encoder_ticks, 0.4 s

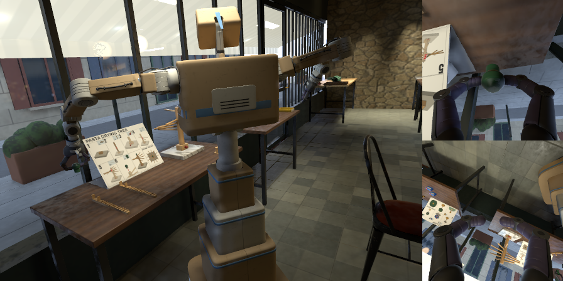R joints 64 125 -70 111 -49 25 -55, 244 -586 337, 53 16 -84, -72 60 -35, 23, tips 0 -20 130, 0 19 130. L joints 85 97 -114 76 -41 4 12, 254 726 151, 31 17 -94, -50 87 0, 31, tips 0 24 130, 0 -23 130. Torso joints 585. Base. Camera -1088 383 582, 93 -26 -28, -29 -95 -8
2772,3469,1249,3311,1488,2337,1427,23,0,-20,130,0,19,130,3012,3152,751,2909,1582,2091,2187,31,0,24,130,0,-23,130,585,0,0,2048

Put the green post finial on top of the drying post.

2772,3468,1249,3310,1488,2337,1427,23,0,-21,130,0,19,131,3038,3244,1028,3008,1282,2091,1977,16,0,9,123,0,-1,119,585,0,0,2048
